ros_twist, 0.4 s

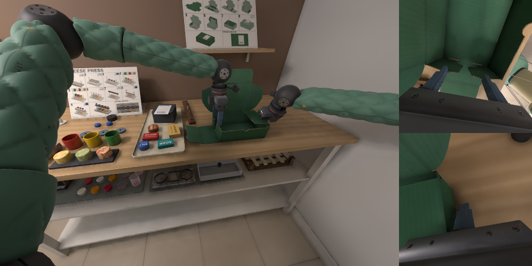R 831 -188 874, 47 18 -87, 35 -94 0, 0. L 727 49 930, 0 0 -100, -94 -34 0, 80. Base. Camera 148 16 1238, 81 17 -57, 20 -98 0

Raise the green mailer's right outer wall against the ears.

right_twist: {linear: {x: 0.000, y: 0.000, z: 0.000}, angular: {x: 0.00, y: 0.00, z: 0.00}}
right_gripper: {position: 0.000}
left_twist: {linear: {x: -0.002, y: -0.001, z: -0.017}, angular: {x: 0.01, y: 0.01, z: 0.00}}
left_gripper: {position: 0.049}
cmd_vel: {linear: {x: 0.000, y: 0.000}, angular: {z: 0.000}}
